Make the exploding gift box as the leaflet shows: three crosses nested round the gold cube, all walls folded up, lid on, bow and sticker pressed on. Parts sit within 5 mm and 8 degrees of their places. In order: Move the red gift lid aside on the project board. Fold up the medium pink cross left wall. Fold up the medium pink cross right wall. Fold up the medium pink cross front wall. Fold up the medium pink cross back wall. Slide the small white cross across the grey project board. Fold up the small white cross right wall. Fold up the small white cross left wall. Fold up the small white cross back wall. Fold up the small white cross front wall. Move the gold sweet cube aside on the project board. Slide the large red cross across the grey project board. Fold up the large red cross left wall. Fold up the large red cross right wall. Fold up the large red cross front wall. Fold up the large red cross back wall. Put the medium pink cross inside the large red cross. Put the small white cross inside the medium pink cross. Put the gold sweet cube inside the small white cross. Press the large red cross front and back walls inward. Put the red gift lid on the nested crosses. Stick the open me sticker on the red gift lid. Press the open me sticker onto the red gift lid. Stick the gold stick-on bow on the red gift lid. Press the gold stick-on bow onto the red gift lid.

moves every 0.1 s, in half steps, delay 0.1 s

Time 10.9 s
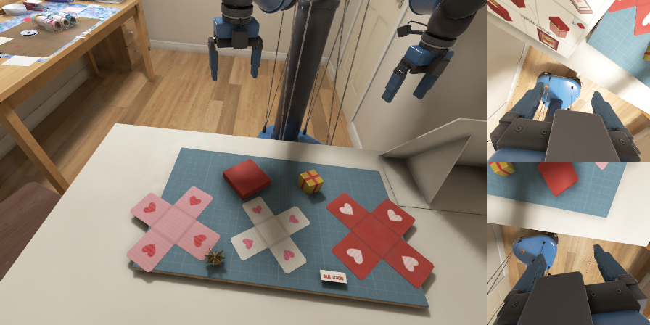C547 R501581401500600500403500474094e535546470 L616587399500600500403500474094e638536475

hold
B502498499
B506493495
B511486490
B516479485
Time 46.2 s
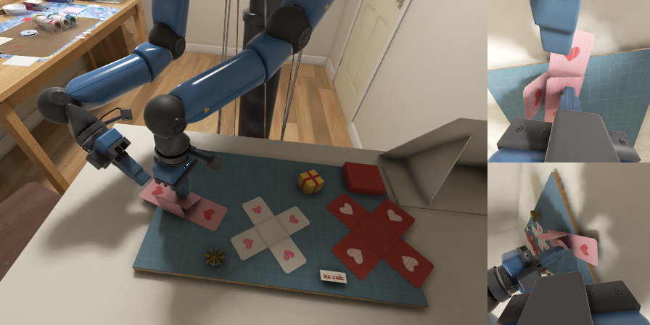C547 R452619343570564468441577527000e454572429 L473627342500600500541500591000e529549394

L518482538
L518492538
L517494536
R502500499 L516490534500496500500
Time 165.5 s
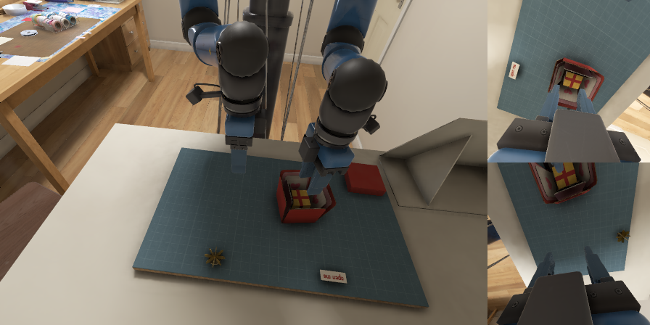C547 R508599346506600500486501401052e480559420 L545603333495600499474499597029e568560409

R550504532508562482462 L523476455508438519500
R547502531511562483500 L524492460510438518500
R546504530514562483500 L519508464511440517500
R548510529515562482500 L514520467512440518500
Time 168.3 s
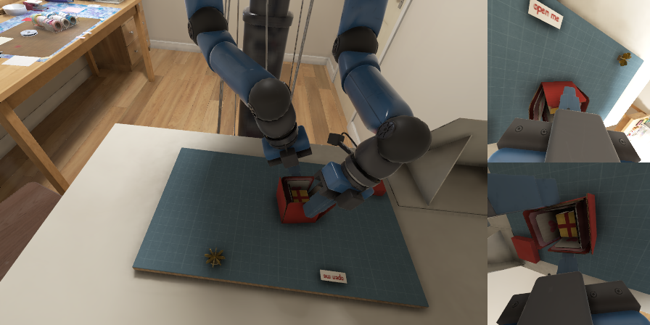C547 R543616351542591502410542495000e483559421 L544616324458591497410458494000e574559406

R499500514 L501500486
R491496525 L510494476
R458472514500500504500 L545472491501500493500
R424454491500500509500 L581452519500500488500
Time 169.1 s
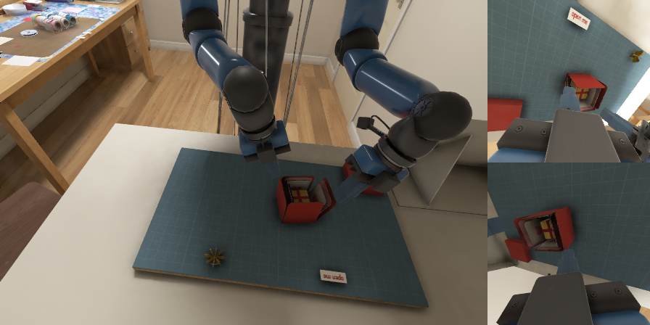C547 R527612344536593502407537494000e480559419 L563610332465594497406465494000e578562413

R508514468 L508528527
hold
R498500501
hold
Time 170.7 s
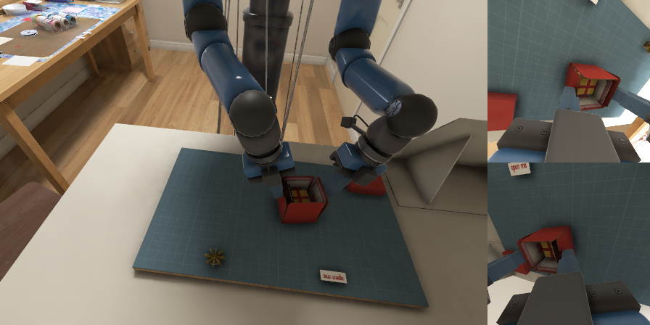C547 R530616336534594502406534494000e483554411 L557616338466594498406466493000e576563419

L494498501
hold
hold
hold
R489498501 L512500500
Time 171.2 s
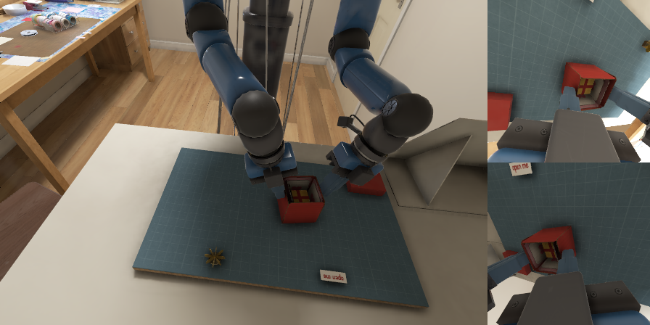C547 R531616336534594502406534494000e484554410 L556616338466594498406466493000e576564419

R473498501501500502500 L527500503502494499540
R461492503502502508500 L544504517510472492540
R455484504500506513500 L553508530520450487540
R453480505501508515500 L559510536525440484540
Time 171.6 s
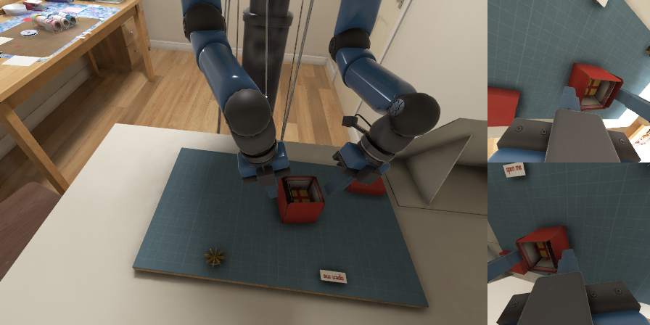C547 R525616337532595503405532494000e482555411 L561617340468595498407468484000e577564421

R451482506502508517500 L559510536523438483540
R451482506501508518500 L559510536521438480540
R451482506500508516500 L559510536519438480540
R452482504500508516500 L558510535516438480540
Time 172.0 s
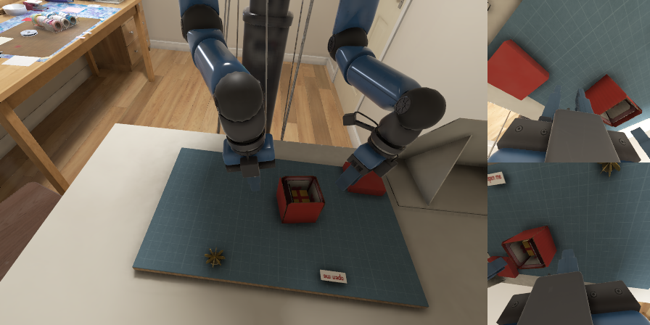C547 R515611338520598502402520501000e480556414 L574619348481598503423487438038e577565426

R453484505501508518500 L559510536514436479540
R451482506501508518500 L558508535511436478527
R453482505500508516500 L556510536511440478500
R462486505500508513500 L543508529508450482500
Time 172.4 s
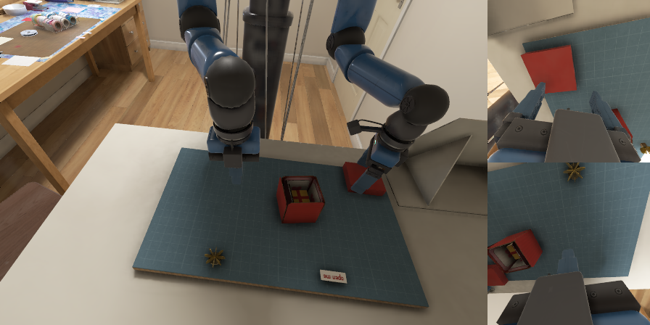C547 R504608339507600501400507507000e479557415 L587621356493600507461504408094e577565430

R472490504500506509500 L531504519504464486500
R487496500500502504500 L517502511502482492500
R496498500
hold
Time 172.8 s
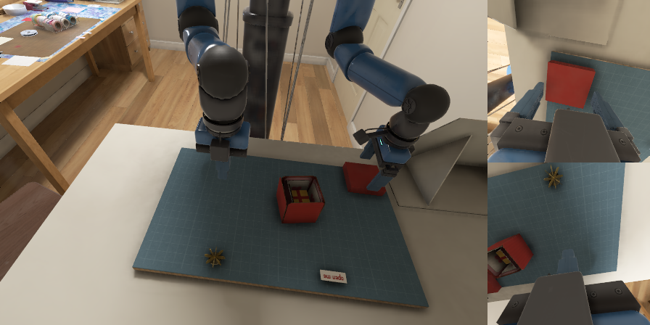C547 R498605339500600500401500511000e478558416 L595622361501599511489511401094e577565432

hold
L499516503
L500530504
L502522508
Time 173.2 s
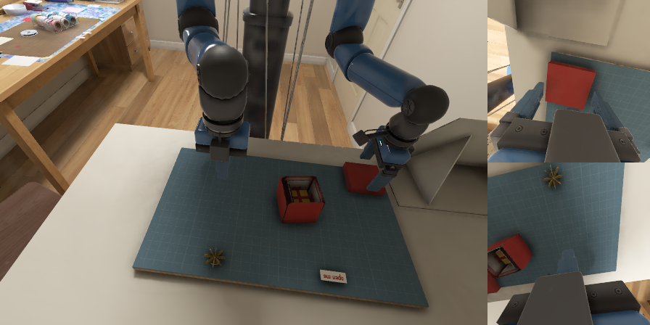C547 R497605340500600500401500511000e478558416 L595624361501599511489511401094e577565433

L502506508498500501500
L501502506494500501500
L500504504489500501500
L498506505487500500500
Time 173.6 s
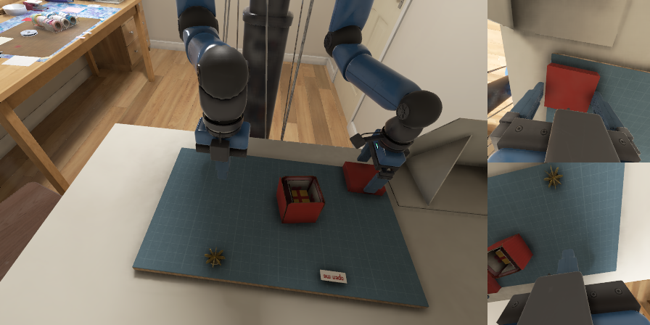C547 R497605339500600500401500511000e478558416 L595627362501600509489509401094e577565435

L499508503487500500500
L501512502
L500516500
L500512500498500501500
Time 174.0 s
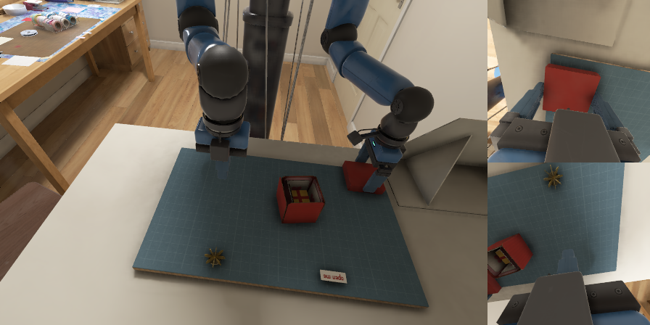C547 R497605340500600500401500511000e478558416 L595629363500600501489501401094e575566440

hold
hold
L498498501500500500495
hold
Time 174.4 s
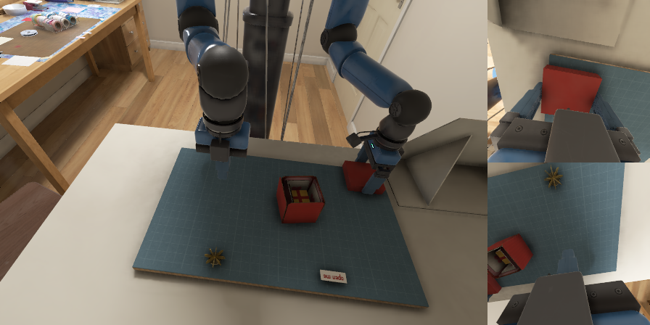C547 R497605339500600500401500511000e478558416 L595631363500600500489500401094e575566440

L500500500
hold
hold
hold
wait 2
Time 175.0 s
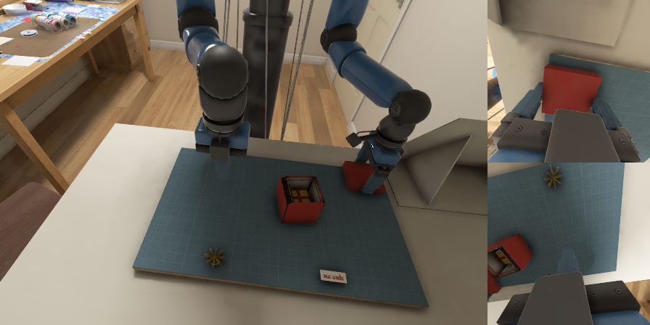C547 R497605340500600500401500511000e478558416 L595630363500600500489500401091e575566440

L500484500
L498466496500504500500
L483444473501528497500
L465428448503552496500
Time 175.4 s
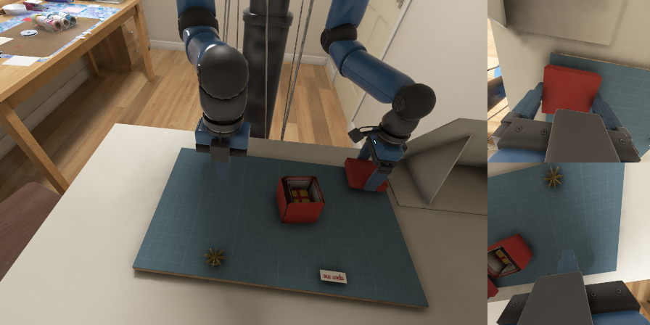C547 R498605340500600500401500511000e478558416 L594625362500600500485500401091e575566440

R500500500 L442428445503564496500
L424438453503566496500
L411448462503566496500
L401458470504564495500
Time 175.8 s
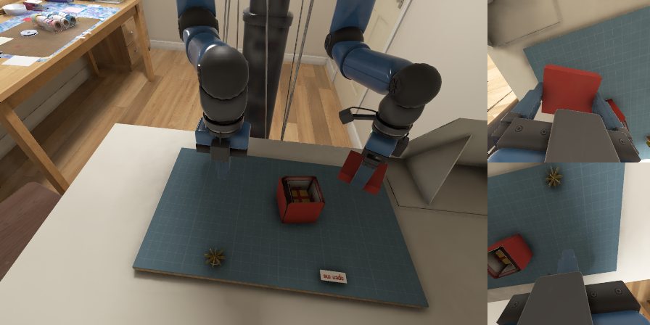C547 R498605339500600500401500511000e478558416 L580611351504600501441503420091e576565430

L394472474504564495500
L389484472505566497500
L391494468505566497500
L397502465505562497500
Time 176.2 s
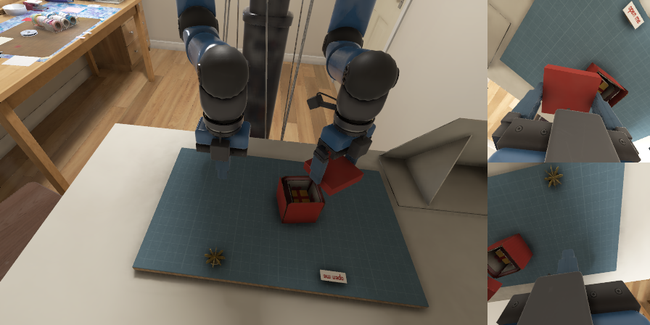C547 R498605340500600500401500511000e478558416 L557605344509600501409508459091e572564421

L418508467504550498500
L444510473504536500500
L473508485503520501500
L493502495
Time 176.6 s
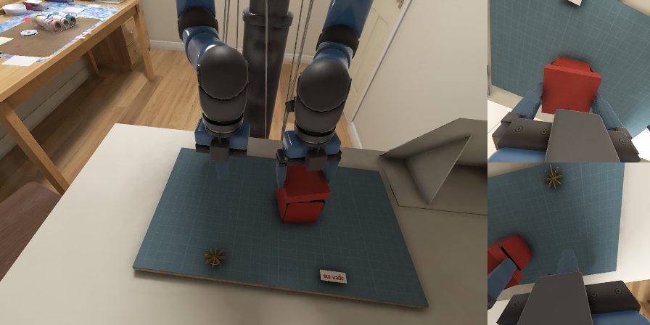C547 R497605339500600500401500511000e478558416 L541607338511599502401511492091e565560411

hold
hold
L503514501
L504526500
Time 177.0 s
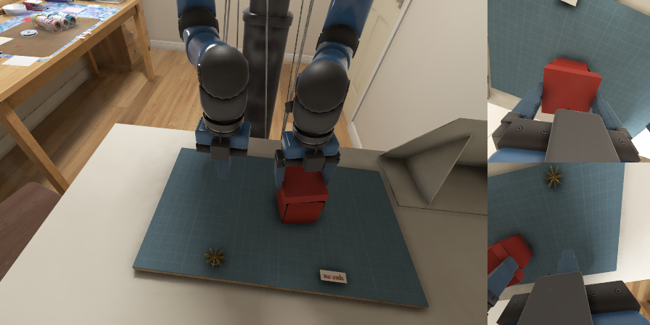C547 R498605340500600500401500511000e478558416 L541607337511599501401511493091e564560410

L507520501
L510506501
L513500502
L510500501
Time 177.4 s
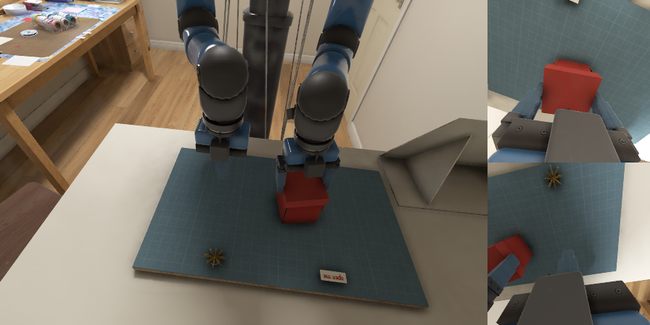C547 R497605339500600500401500511000e478558416 L543611337511599501401511493091e565561411

L505502502498500505500
R500500500 L503502501500500512500
L503504501499500514500
L502506499498500513500
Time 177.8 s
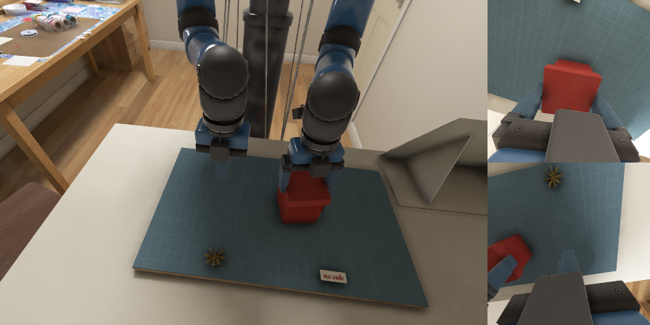C547 R497605340500600500401500511000e478558416 L544611337505600501400505493091e566561412

L498510501499500507500
L496514500
L497518499
L500518500500500500503
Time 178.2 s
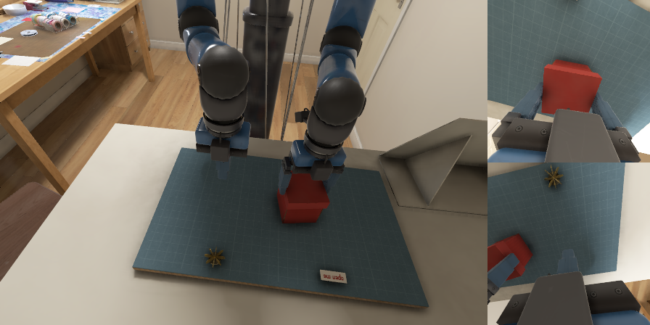C547 R498605340500600500401500511000e478558416 L543614337500600500400500493091e568562413

L501512502
hold
hold
hold
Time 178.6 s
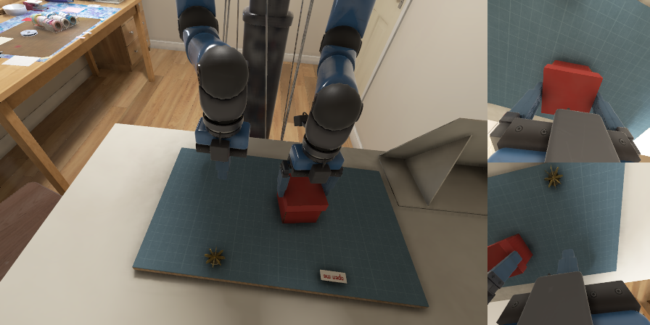C547 R498605340500600500401500511000e478558416 L544616338500600500400500493094e568562414

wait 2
L500490500
L500482500
L500470500
R498500501 L502462495500494500460
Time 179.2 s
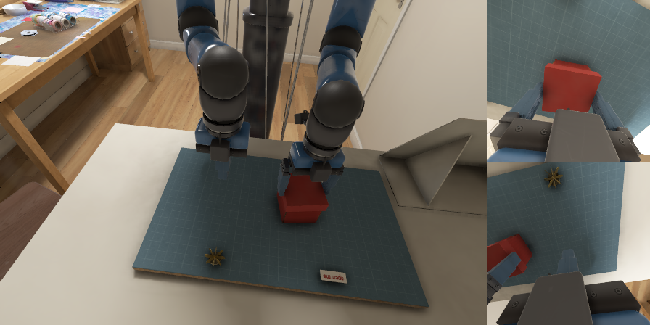C547 R498605339500600500401500511000e478558416 L544614338500600500400500493094e568562414

R489500506 L509474470500472500460
R480500513 L515492444500448500460
R474500514 L518500433502436499460
R474500514 L521500429500434500460
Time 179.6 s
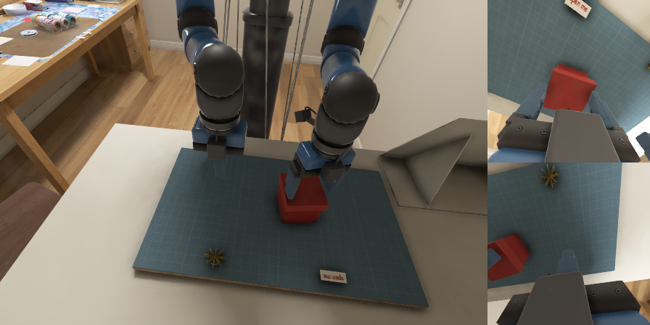C547 R495605341500600500401500511000e477559418 L545609331500600500404500472076e567560408

R475500516 L521500429500434500500
R475498516 L521500434500434500500
R475498516 L521498434497436499500
R475500516 L520498432497436499500
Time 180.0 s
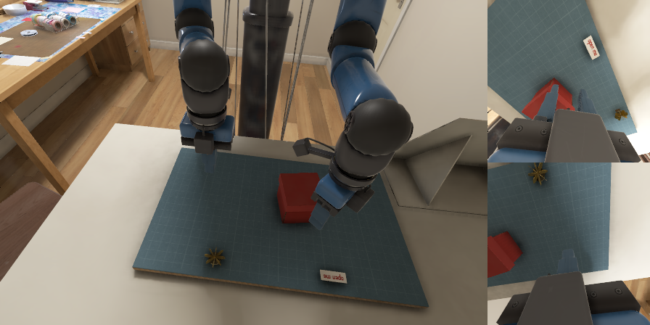C547 R489605344500600500401500511000e474560422 L550610316500600501430501428036e566553393

R475500516 L520498432500434500500
R476500515 L519500435500436500500
R481500511 L516498446497450499500
R484500509 L511498462497464499500
